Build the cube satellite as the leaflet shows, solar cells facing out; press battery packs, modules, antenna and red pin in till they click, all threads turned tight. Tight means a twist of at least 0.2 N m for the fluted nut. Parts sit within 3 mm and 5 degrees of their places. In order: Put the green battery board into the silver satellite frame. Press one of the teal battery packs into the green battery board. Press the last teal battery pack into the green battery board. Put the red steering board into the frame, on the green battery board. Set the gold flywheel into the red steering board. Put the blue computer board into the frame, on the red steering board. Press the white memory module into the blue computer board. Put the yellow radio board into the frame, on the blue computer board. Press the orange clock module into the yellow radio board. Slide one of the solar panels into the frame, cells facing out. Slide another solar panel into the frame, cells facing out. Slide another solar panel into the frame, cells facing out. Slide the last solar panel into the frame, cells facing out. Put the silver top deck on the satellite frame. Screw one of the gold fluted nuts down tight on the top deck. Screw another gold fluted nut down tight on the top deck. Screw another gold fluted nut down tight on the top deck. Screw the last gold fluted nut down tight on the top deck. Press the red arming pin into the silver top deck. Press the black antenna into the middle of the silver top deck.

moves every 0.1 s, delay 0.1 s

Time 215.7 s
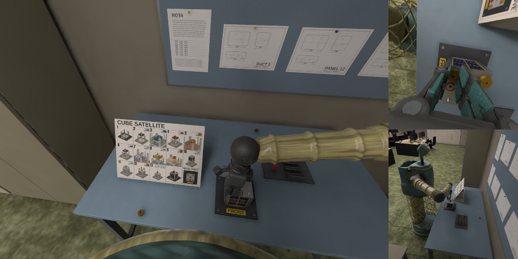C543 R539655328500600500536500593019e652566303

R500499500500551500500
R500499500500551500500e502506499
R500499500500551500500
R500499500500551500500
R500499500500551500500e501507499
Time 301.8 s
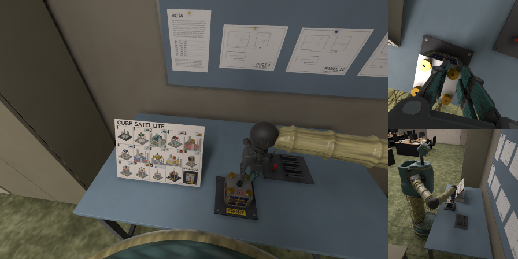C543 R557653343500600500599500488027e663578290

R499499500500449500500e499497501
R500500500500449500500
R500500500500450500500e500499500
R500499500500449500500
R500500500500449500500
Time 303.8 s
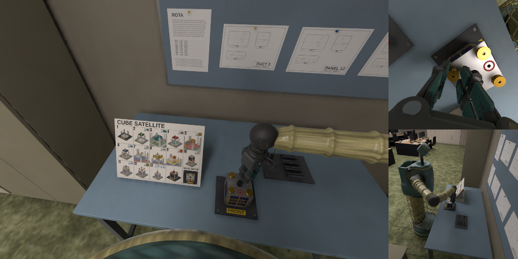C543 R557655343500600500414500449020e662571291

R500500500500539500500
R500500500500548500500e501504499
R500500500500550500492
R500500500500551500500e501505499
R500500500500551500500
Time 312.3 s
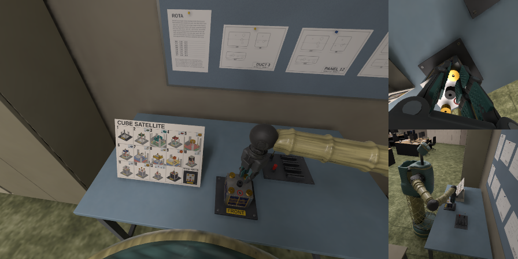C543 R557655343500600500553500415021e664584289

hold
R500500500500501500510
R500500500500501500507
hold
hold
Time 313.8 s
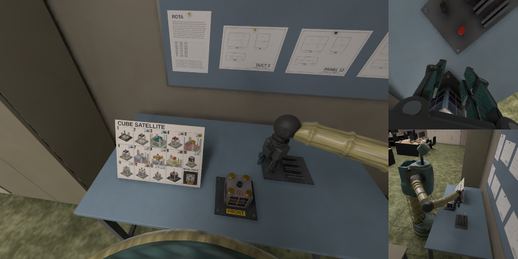C543 R586658359500600499542500409040e671585277

R540517522501504499500
R531517518
R521516513501502499500
R510511507
R504507502
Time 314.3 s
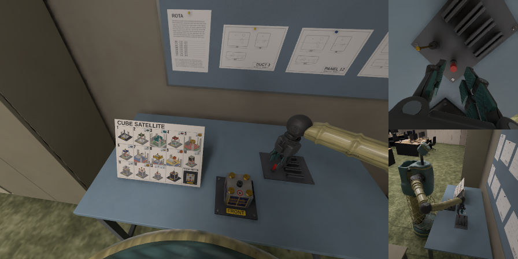C543 R604667369500600500537500407040e673588273

hold
R499501500500500500500
hold
hold
R499508500500500500488
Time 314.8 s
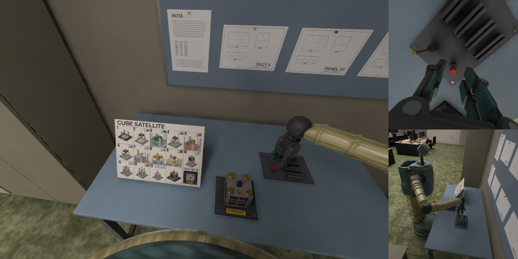C543 R604668369500600500537500407040e673588273

R498516500
R498517500
R499512500
R499507500
hold
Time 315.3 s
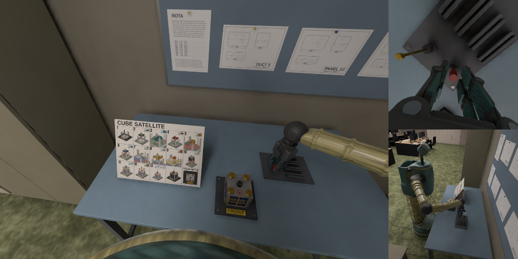C543 R604675369500600500537500407028e672591274

hold
R500499500500500500472
hold
hold
R499500500
hold
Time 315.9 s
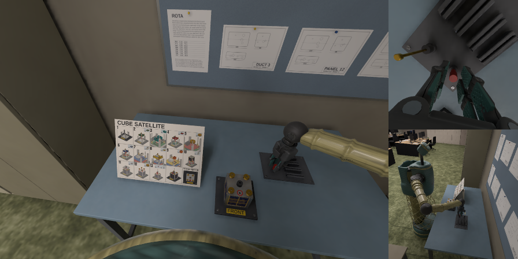C543 R604675369500600500537500407028e672591274

hold
hold
hold
hold
hold
R500488499
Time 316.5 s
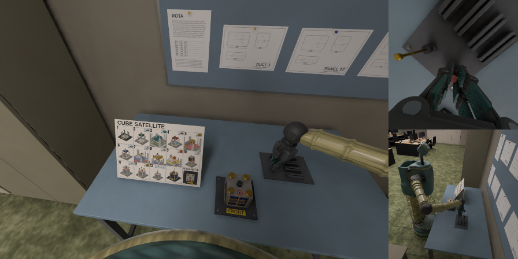C543 R604676369500600500537500407011e672591274

R499476499e503492496
R494465496e503489496
R488459491e503487496
R479463484e502484498
R469470478e501488500
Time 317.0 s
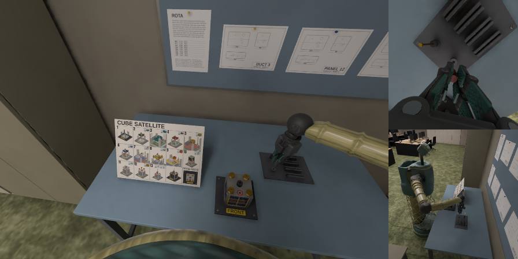C543 R601661367500600501537501407011e673586272

R463478473
R461484472
R461487471
R461488470e496497509
R460488470e493499513
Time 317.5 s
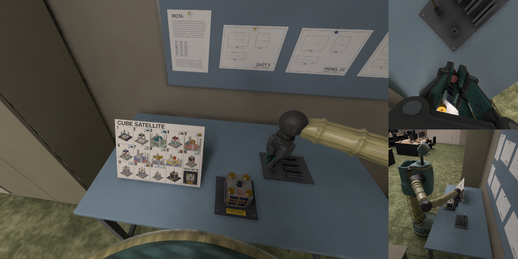C543 R584650354500600501537501407011e672581274

R460489470e492496516
R460489470e490494518
R459490470e488497521
R460491471e486498523
R462496472e485500524
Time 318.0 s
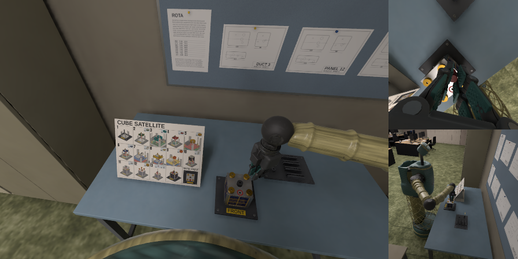C543 R560643336500600501537501407011e668578283

R472504480e488503520
R482511488
R492513494
R498511498
R499508500
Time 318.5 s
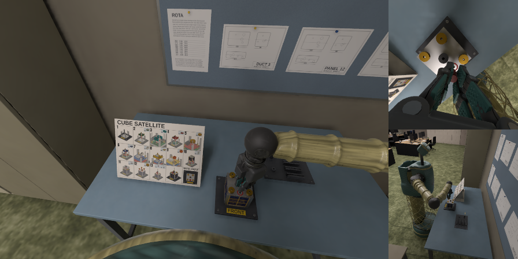C543 R547645326500600500537500407011e662580292

R499505500
hold
R500500500
hold
hold
R500504500
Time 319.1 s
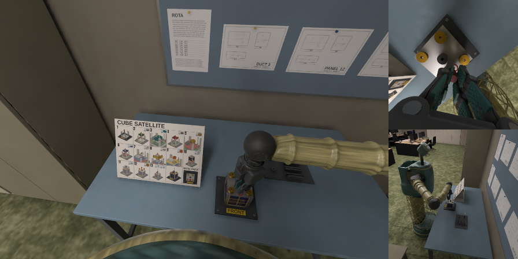C543 R547648326500600500537500407011e662581292

R501507500
R501507500
R500506500
hold
R500501500
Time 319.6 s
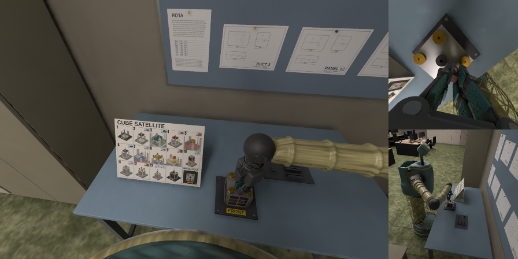C543 R548651326500600500537500407011e662582292

hold
hold
R500503500
R500507500e499508500
R500509500
R500510500
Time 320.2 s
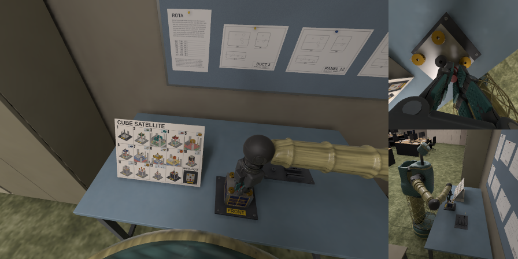C543 R548652326500600500537500407011e662584292

hold
R500510500
hold
hold
R500505500
R500502500
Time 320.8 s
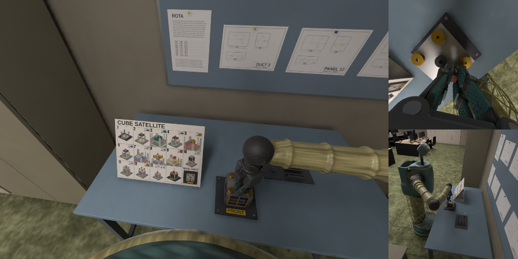C543 R548653327500600500537500407011e662585292

R500499500
R500498500
R500497500
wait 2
R500497500501500500510
hold
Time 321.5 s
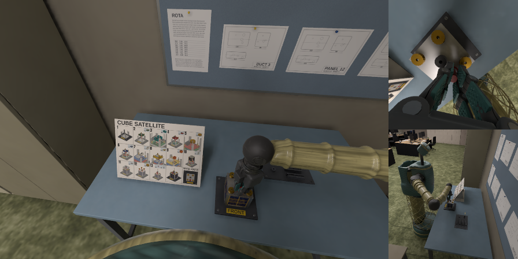C543 R548653326500600500537500407011e662584292

hold
hold
R500495500
R500484500
R508481508499497499500
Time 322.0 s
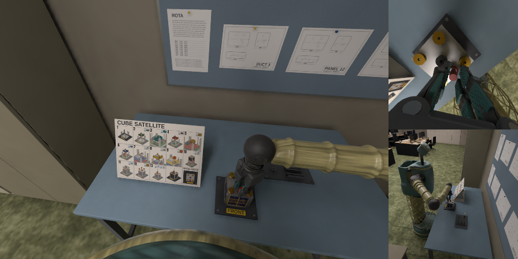C543 R548650326499600501537501407021e662583291

R522488523499494499500e508494488
R533496534500492500519e512499481
R536502536500491501500e512499481
R535504536500491500500e510499485
R534505537501491499500
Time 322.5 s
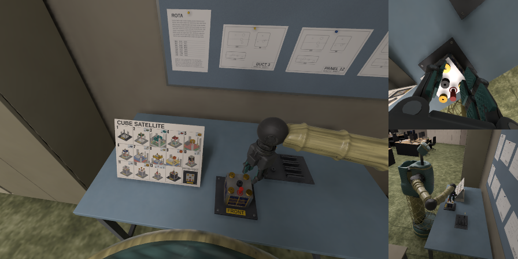C543 R560646339499600500547500412040e667580285

R535505536501491499500
R535505536501491500500
R535506536501491500500
R536506536500491499500
R535505537500491499500
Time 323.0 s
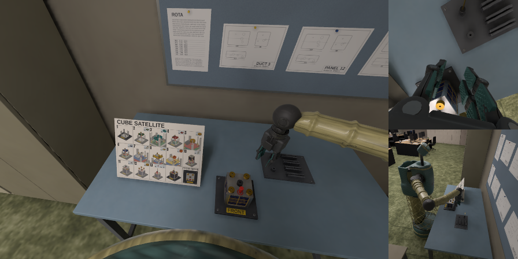C543 R580648359499600500562500422040e669578280

R534505537501491500500
R534506535501491500500
R533506533501491499500
R527506529501493499500
R520506522501495499500
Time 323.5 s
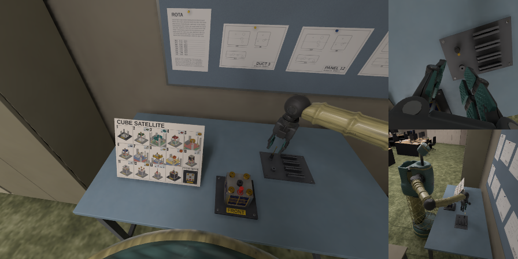C543 R600651379499600499575500434040e668578282

R513505515501496499500
R506504508
R502503503501499500500
hold
hold
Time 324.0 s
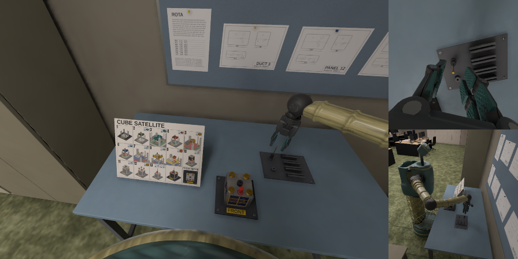C543 R607654386500600500579500439040e667579284

hold
hold
R499511500500500500488
R500523500e498523502
R500533500e498528501
R500537500
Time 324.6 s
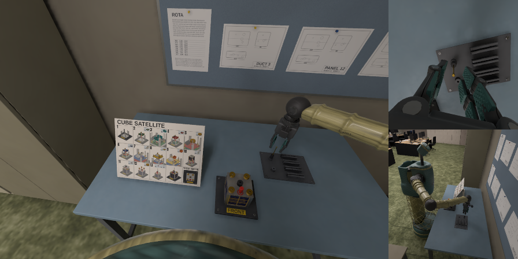C543 R607659386500600500579500439028e667584284

R499533500
R499525500
R499518500
R499513500
R499507499
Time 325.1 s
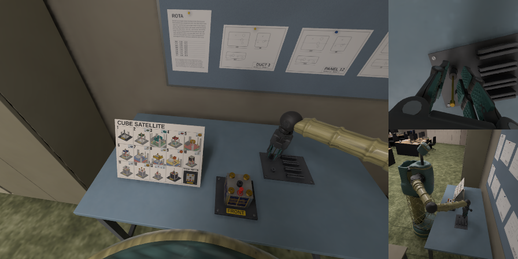C543 R607676386500600500579500439028e666592285

hold
hold
R500499500500500499472
R500500501
hold
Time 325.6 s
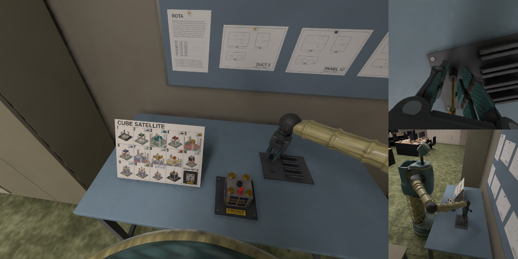C543 R607678386500600500579500439028e665592286

hold
hold
hold
R500488500
R499475499
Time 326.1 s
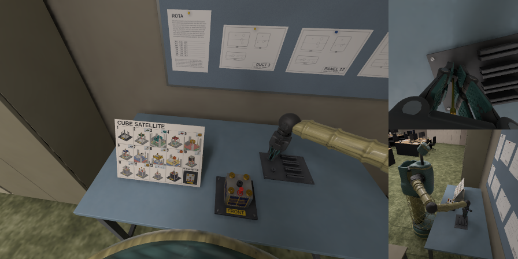C543 R607678386500600500579500439011e665592286

R494463495500499500500e504486496
R487458490500497500500e505485494
R478463481499495500500e504485495
R470471473499492500500e504489494
R464480469499491500500
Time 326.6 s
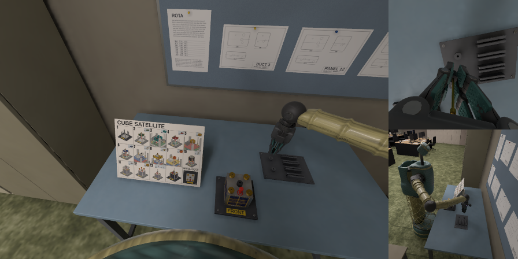C543 R601660382500600501581500442011e667584283

R463485468499491500500
R462488467499490500500
R461489466499490501500
R460489465499490501500e498497504
R460489465499490500500e495499508
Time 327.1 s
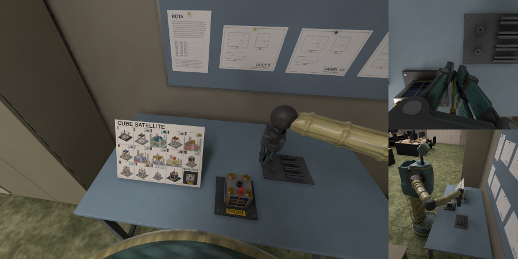C543 R579651362500600501591500459011e668581282

R461489466499490500500e494498510
R461489466499489501500e493495512
R462492466499490501500e492498513
R463493468499491500500e490497516
R469497473499492500500e491500515
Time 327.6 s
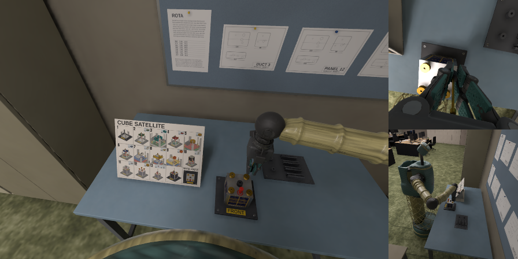C543 R558645344500600501597500477011e665578288

R476500480499494500500
R485504487500496501500
R491506493500498501500
R496505496
R498504499
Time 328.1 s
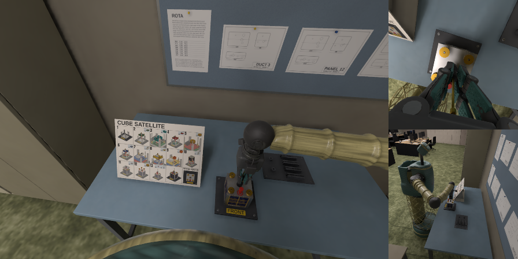C543 R549646335500600500599500486011e661579294

R499503500
hold
hold
hold
R500503500500499500500
R501507500
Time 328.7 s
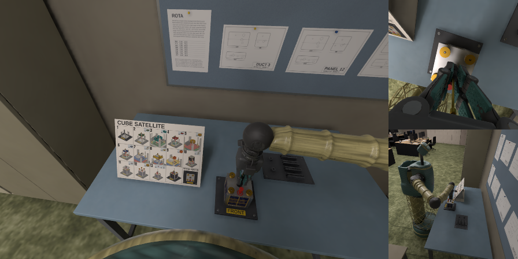C543 R549647335500600500599500486011e661580294

R501508500
R500506500
hold
hold
hold
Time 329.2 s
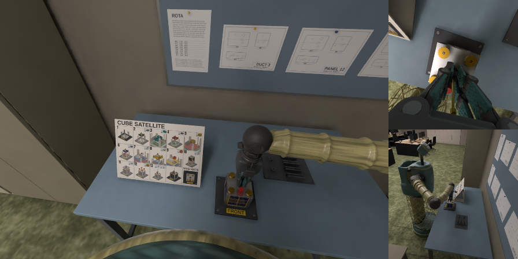C543 R549650335500600500599500486011e661581293

R499503500
R500507500
R500509500
R500509500
R500510500
hold
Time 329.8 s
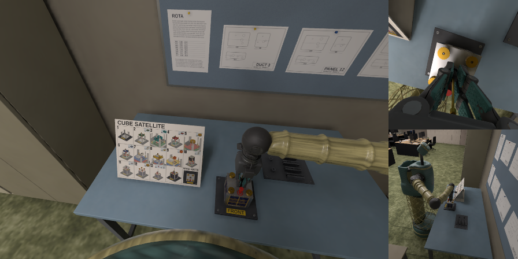C543 R549652336500600500599500486011e661582294

hold
R500505500
R500501499
R500499499e499501500
R500497500e501502499
hold
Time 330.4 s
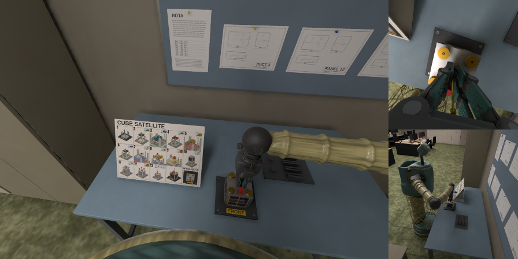C543 R549652335500600500599500486011e661582293

hold
R500497500500500499510
hold
R500497500500500500500
hold
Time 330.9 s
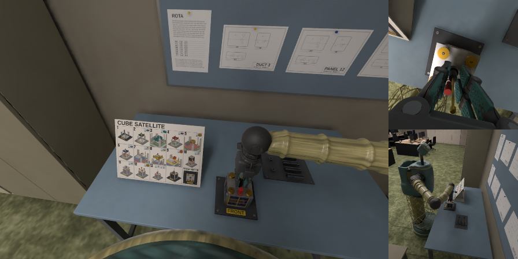C543 R549651335500600500599500486021e661582294

R500499500
R499490500
R499478499
R499465499
R500457500500500500540e502478497
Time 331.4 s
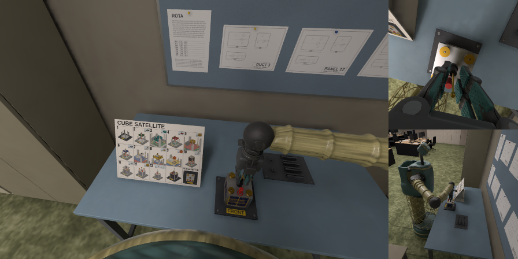C543 R549644335500600500599500486021e661579294

R500452500500500500540e500478498
R500454500499500500540e500476498
R500458501499500500540e498476499
R499466500499500499519e498481500
R499475500e498487501
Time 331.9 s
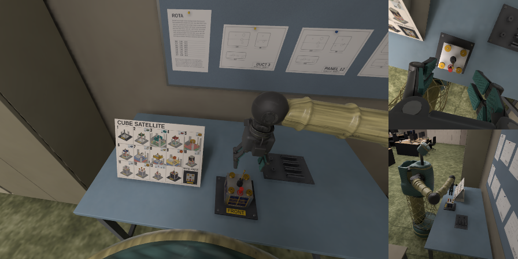C543 R549620335500600500599500486079e661566292

R499485500e500493500
R500492500e499495500
R500497500
hold
hold
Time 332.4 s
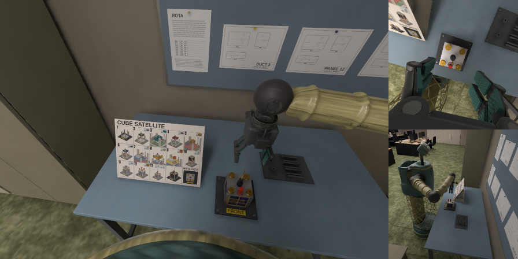C543 R549613335500600500599500486080e660561292

hold
hold
hold
hold
hold
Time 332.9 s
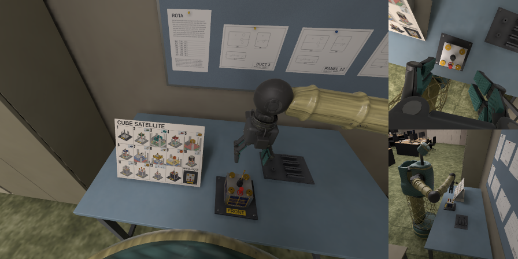C543 R549613335500600500599500486080e660561292

hold
hold
hold
hold
hold
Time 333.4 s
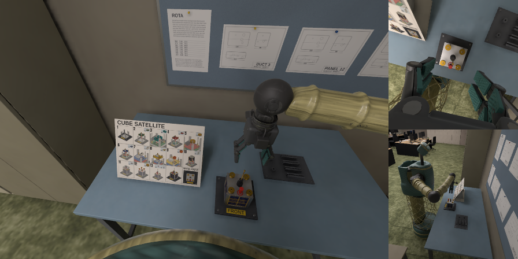C543 R549613335500600500599500486080e660561292

done
